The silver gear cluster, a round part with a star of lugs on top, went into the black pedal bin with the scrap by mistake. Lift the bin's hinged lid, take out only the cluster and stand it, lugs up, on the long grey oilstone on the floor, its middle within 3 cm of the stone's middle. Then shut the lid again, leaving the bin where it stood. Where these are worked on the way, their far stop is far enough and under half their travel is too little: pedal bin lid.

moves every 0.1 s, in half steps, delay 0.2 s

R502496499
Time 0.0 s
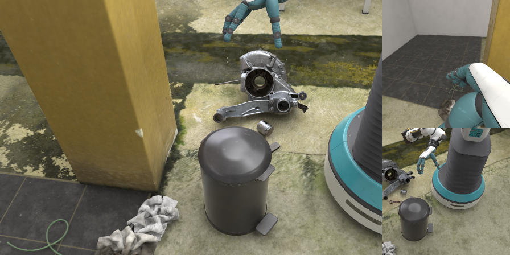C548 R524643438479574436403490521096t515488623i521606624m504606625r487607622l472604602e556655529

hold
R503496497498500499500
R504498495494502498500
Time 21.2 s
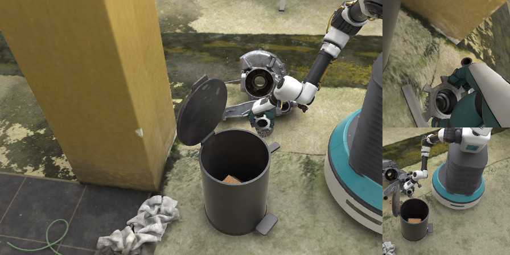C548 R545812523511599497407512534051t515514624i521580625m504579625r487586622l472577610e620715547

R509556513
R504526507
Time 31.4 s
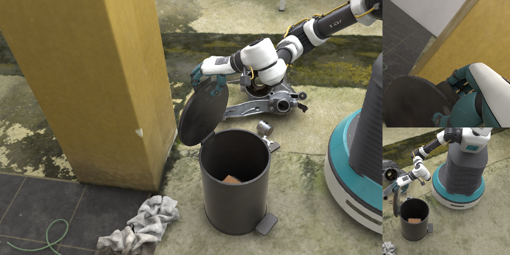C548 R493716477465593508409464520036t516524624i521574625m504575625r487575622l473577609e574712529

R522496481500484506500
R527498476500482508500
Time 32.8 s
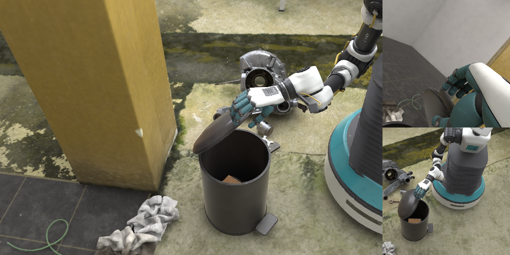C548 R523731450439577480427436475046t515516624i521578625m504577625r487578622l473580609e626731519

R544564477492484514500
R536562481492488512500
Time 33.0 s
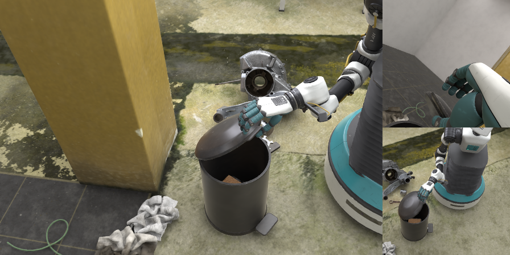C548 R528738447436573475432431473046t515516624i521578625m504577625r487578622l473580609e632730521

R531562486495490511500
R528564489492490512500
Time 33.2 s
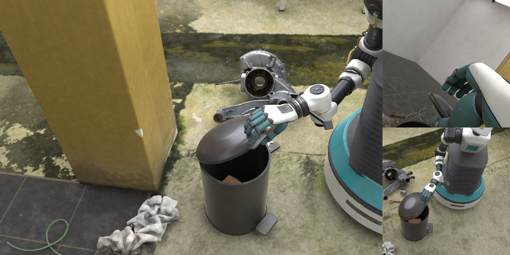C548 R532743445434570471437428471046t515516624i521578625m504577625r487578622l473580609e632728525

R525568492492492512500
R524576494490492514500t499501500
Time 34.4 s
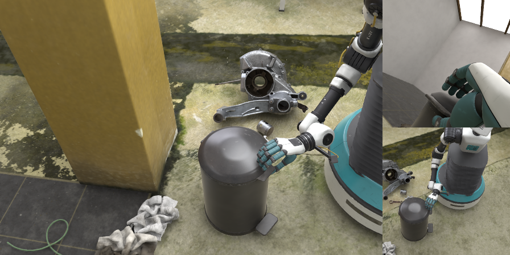C548 R540774442425553460453415475046t515517624i521578625m504577625r487578622l473580609e626729524

R520494512501498498500t500495500i500504500m500505500r500504500l500504500
R537492523503496497500t500485500i500514500m500515500r500514500l500514499
R555482534507492491500
R556468536508490486500
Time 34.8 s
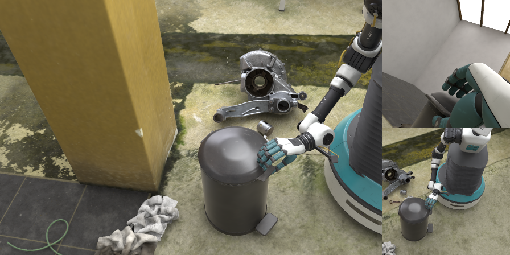C548 R543773443426554460453416474057t515511625i521583625m504583625r487584622l472587609e628728526

R554456538512490480500
R545452533514490479500
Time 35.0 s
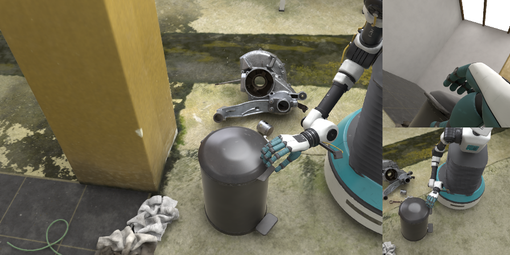C548 R547772446429557459451418471072t515503624i521590625m504590625r487591622l473593608e631724532

R535458524514492481500
R524466517508494486500
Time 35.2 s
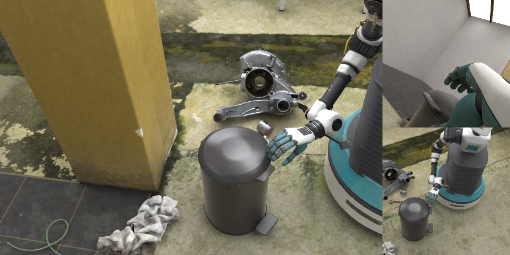C548 R552768449434563459446422467075t515502624i521591625m504592625r487592622l473592608e633719539

R514480510505496491500
hold
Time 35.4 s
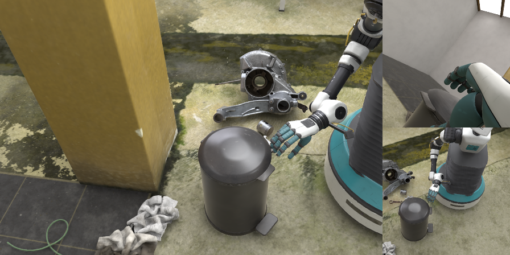C548 R555765452440569460443428462075t515502624i521591625m504592625r487592622l473592608e634716543

R502494501
hold
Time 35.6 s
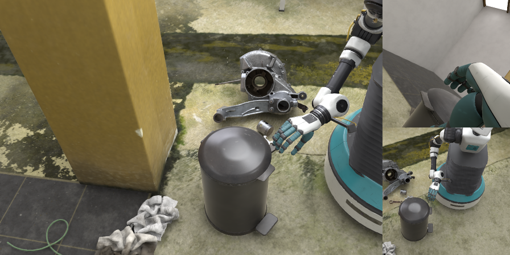C548 R556764452442571460441430460075t515502624i521591625m504592625r487592622l473592608e634715544

hold
hold
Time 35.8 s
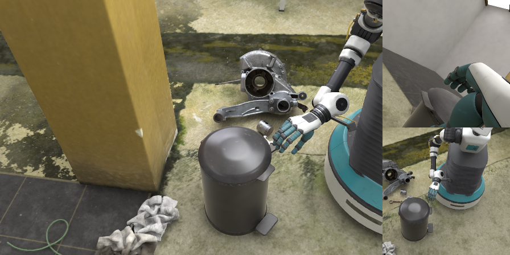C548 R556763452442571460441430460075t515502624i521591625m504592625r487592622l473592608e634715544

hold
hold
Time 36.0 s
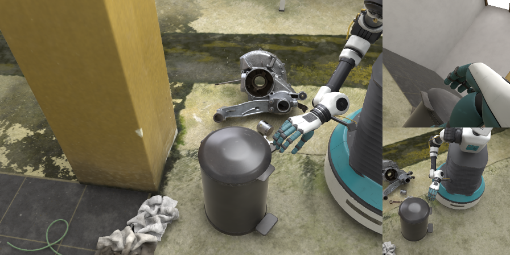C548 R556763452442571460441430460075t515502624i521591625m504592625r487592622l473592608e634715544

hold
hold
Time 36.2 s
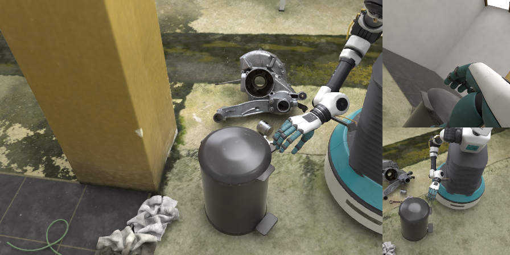C548 R556763452442571460441430460075t515502624i521591625m504592625r487592622l473592608e634715544

hold
hold
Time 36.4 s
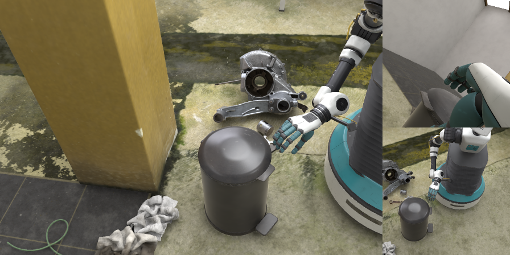C548 R556763452442571460441430460075t515502624i521591625m504592625r487592622l473592608e634715544

done
